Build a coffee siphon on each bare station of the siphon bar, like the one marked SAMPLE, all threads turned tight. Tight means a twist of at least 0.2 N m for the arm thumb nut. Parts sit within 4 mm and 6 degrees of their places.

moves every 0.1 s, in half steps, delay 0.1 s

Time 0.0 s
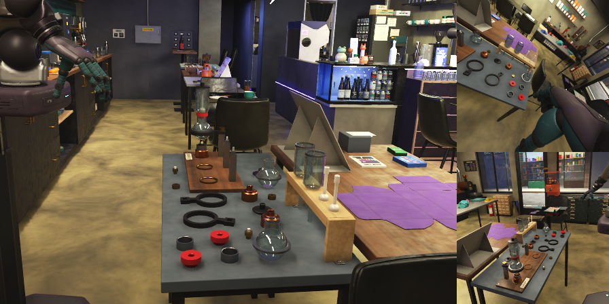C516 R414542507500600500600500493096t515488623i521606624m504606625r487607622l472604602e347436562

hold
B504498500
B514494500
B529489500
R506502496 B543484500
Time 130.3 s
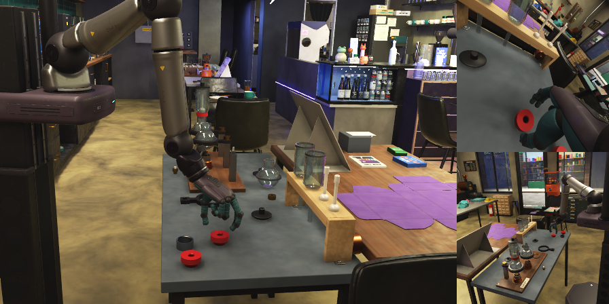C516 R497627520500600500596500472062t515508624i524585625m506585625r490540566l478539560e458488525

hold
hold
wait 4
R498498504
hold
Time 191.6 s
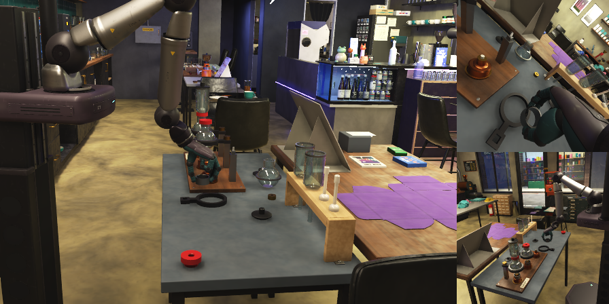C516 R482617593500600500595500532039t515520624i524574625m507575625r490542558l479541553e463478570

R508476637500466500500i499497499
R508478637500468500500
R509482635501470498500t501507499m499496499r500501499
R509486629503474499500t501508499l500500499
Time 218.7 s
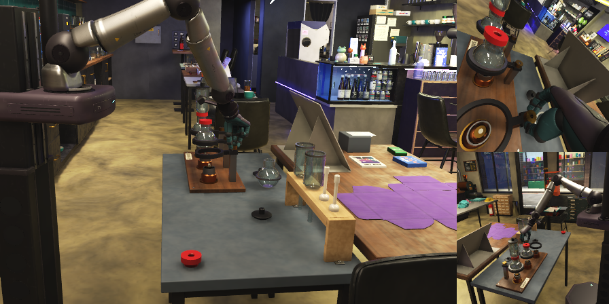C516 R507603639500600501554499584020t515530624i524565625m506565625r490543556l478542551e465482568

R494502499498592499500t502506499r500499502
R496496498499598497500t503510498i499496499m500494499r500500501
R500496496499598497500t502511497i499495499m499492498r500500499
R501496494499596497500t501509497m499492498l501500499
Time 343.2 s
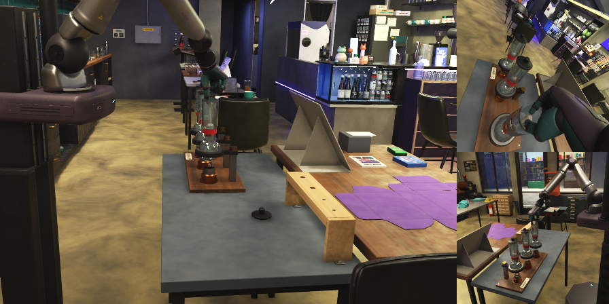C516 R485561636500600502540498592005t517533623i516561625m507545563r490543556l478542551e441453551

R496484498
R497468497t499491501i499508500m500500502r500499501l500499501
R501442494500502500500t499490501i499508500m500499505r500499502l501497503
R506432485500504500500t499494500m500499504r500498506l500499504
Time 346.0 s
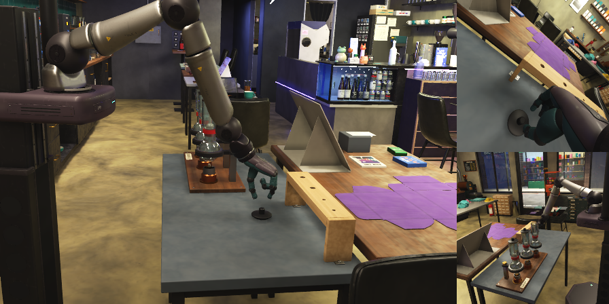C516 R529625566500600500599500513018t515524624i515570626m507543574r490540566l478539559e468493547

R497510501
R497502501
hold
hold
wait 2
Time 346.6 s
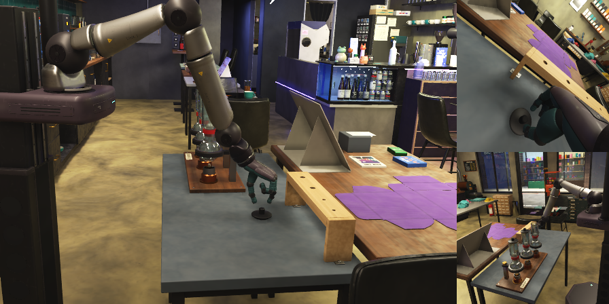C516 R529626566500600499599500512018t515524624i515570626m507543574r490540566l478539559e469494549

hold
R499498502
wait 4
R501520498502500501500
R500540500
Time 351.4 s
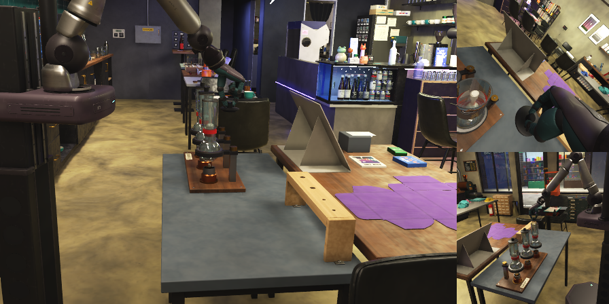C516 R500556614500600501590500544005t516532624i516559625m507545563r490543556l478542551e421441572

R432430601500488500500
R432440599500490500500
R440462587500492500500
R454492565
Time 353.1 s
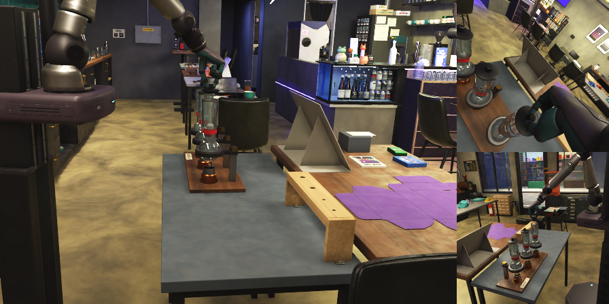C516 R485548636500600501586500550005t516532624i516559625m507545563r490543556l478542551e408438583

hold
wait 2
R497508501
R497518503
R495526502
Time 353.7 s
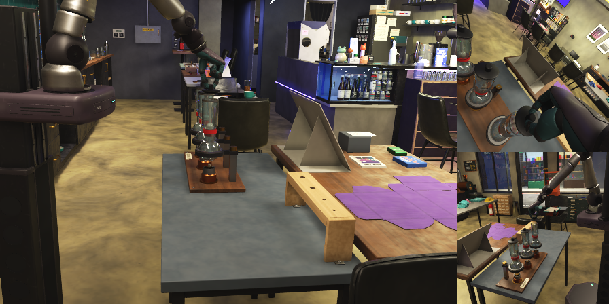C516 R485549636500600501586500550005t516532624i516559625m507545563r490543556l478542551e408439583

R496528498
R499522497
R499518497
R498514499
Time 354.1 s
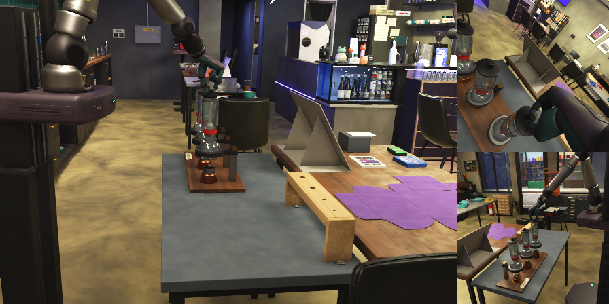C516 R485554637500600501586500550005t516532624i516559625m507545563r490543556l478542551e411440585

R497512501t502512496i502487495
R498508499t501504499i501496499
Rt500499500i500501500
Rt500497500i500503500
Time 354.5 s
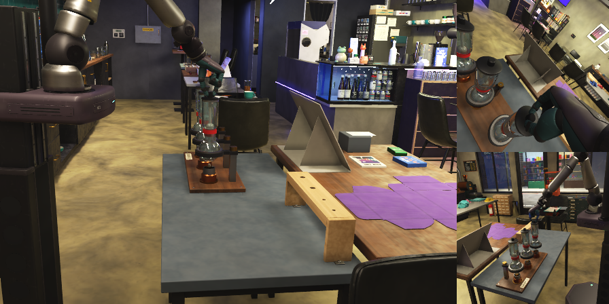C516 R485556637500600501586500550006t516531624i516560625m507545563r490543556l478542551e412440586

Rt500497500i500504500
hold
Ri499503500m500499503r500499502l500499501
Rt499499500m500499505
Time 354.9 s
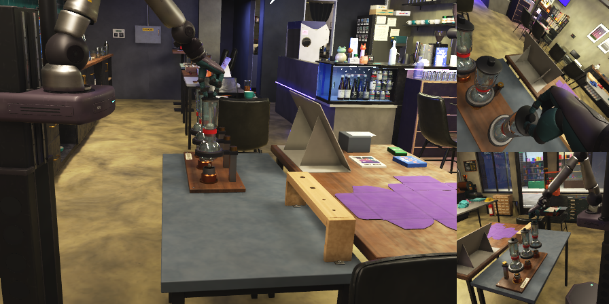C516 R485556637500600501586500550011t516528624i516563625m507545563r490543556l478542551e412440587

Rl500499501
Rr500500502l501500501
Rl501500502
Rr500500502
Rr500499501
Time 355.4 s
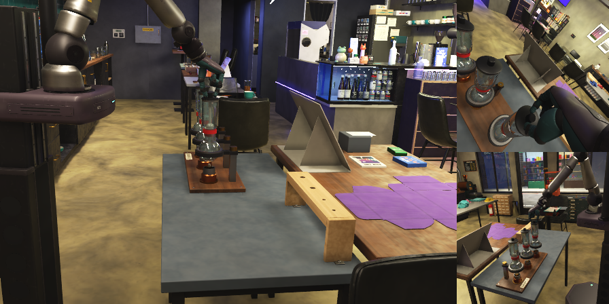C516 R485556637500600501586500550012t515528624i515565625m507544568r490542560l478541554e412440586

Ri500501500m500500501r500499501l500500502
Rt500499501m499500502r500498503
R498492499i500501501r500498503l500500503
R498482499m500500502r500499503
R499464497t500486500i500513500m500500502r500500502
R497442497t500475500i500524500m500500502r500500502l500500501
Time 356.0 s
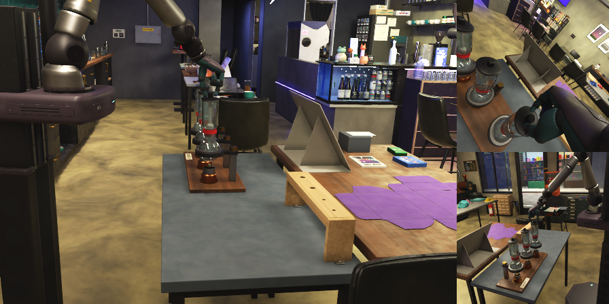C516 R485554637500600501586500550018t515524625i515570626m506544570r490540564l478541557e411440586

R505432478t500469500i500530500m500500502
R519434447t500476499i500523499m500500503r500501502
R535444415t500485497i500514497l501499501
R546454396t500493498
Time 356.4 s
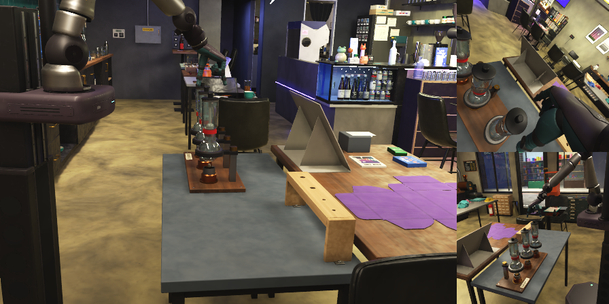C516 R488543631500600501586500550067t515491624i515602625m506544574r490540566l478540558e407437577

R548464390
R547474394l500499501
R538488408
R529504430
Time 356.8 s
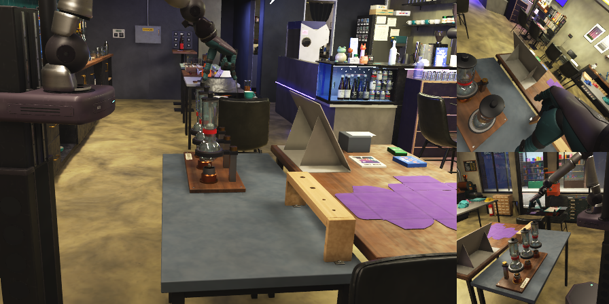C516 R496539613500600501586500550070t515488623i515601625m506544574r490540566l478539559e407436568

R516514453
R509514474
hold
hold
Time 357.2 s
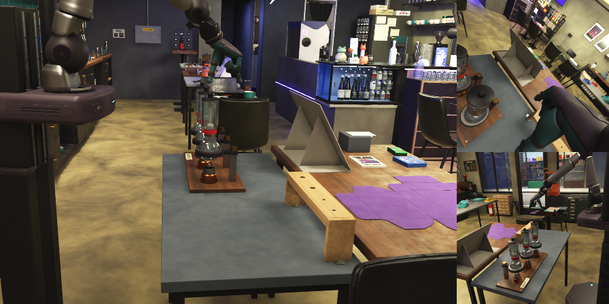C516 R499541607500600501586500551070t515488623i515601625m506544574r490540566l478539559e410437566

hold
hold
hold
hold
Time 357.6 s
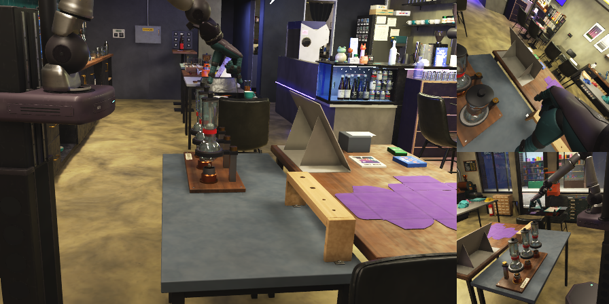C516 R499541607500600501586500550070t515488623i515601625m506544574r490540566l478539559e410437566

hold
hold
hold
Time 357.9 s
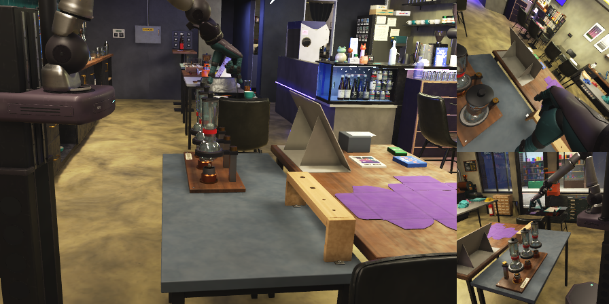C516 R499541607500600501586500550070t515488623i515601625m506544574r490540566l478539559e410437566

hold
hold
hold
hold
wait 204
done
